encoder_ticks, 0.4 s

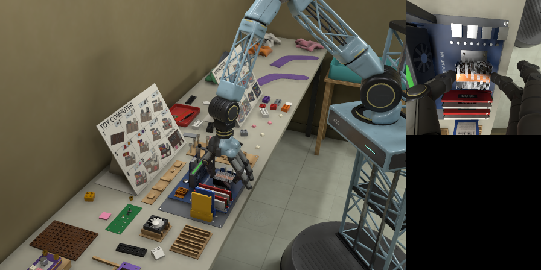R joints 37 45 32 120 -45 31 -112, 594 -103 48, -4 2 -100, -77 64 4, 67, tips 0 -46 176, 30 95 176, 0 44 179, -30 106 172. Torso joints 516. Camera 1098 1171 1015, -27 -82 -50, -95 30 1
2471,2557,2407,3409,1535,2398,775,67,0,-46,176,30,95,176,0,44,179,-30,106,172,516

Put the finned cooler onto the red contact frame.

2475,2554,2412,3409,1539,2402,772,73,0,-51,176,30,98,175,0,48,178,-30,107,171,517
